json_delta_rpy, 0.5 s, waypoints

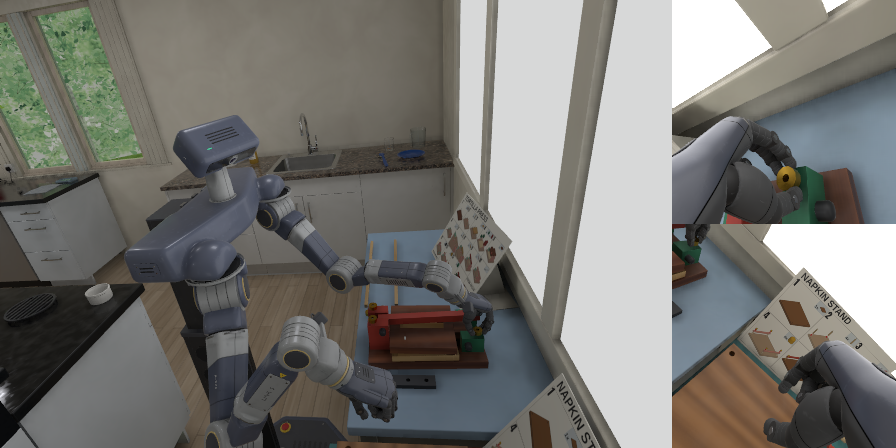R 414 -359 242, 0 0 -100, 99 17 0, 18, tips 15 24 125, 16 69 125, 7 44 74, -10 40 66, -22 39 59. L 676 20 99, 0 -1 -100, -93 -37 0, 18, tips 17 -31 124, 24 -64 125, 6 -64 125, -10 -40 64, -21 -39 58. Base. Camera 486 -847 887, -18 88 -43, 98 13 -13

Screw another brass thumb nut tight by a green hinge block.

{"right": {"position": {"x": 0.0, "y": 0.1, "z": 0.1}, "grip": 0.18, "thumb": {"thumb_x": 0.2, "thumb_y": -0.8, "thumb_z": 0.0}, "index": {"index_x": -0.1, "index_y": -0.2, "index_z": 0.0}, "middle": {"middle_x": 0.0, "middle_y": 0.1, "middle_z": 0.1}, "ring": {"ring_x": 0.0, "ring_y": -0.1, "ring_z": 0.0}, "little": {"little_x": 0.2, "little_y": 0.0, "little_z": 0.0}}, "left": {"position": {"x": -0.2, "y": 1.3, "z": 1.5}, "rotation": {"roll": 0.3, "pitch": -0.3, "yaw": -58.8}, "grip": 0.03, "thumb": {"thumb_x": -0.1, "thumb_y": -5.9, "thumb_z": -1.5}, "index": {"index_x": -0.1, "index_y": 3.9, "index_z": -1.0}, "middle": {"middle_x": 0.0, "middle_y": 4.1, "middle_z": -1.0}, "ring": {"ring_x": 0.1, "ring_y": 0.0, "ring_z": -3.8}, "little": {"little_x": 0.8, "little_y": -0.9, "little_z": -3.8}}}
